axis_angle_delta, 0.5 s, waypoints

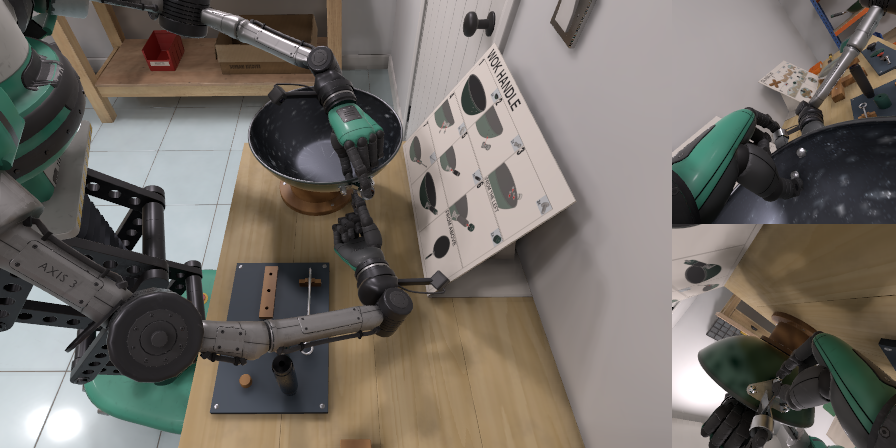R 514 -146 106, 4 83 56, -3 56 -83, 0, tips 15 36 124, 16 56 126, 7 45 63, -10 43 56, -22 42 51. L 515 -145 144, 4 -50 -87, -7 86 -50, 44, tips 15 -9 124, 15 -92 125, 6 -45 63, -10 -43 56, -22 -42 51. Base. Camera 341 -603 646, 17 60 -78, 96 -29 -1

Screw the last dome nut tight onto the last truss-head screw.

right position: 0.0 0.2 0.1; thumb: 0.2 1.1 -0.3; index: 0.2 -1.2 -0.4; middle: 0.0 0.0 0.0; ring: 0.0 0.0 0.0; little: 0.0 0.0 0.0
left position: 0.0 -0.1 -0.1; rotation: -0.96 0.04 -0.26 0.3; gripper: 2.9; thumb: 0.0 -1.8 -0.1; index: 0.1 1.5 0.0; middle: 0.0 0.1 0.0; ring: 0.0 0.0 0.0; little: 0.1 0.1 0.0
base: 0.0 0.0 0.0
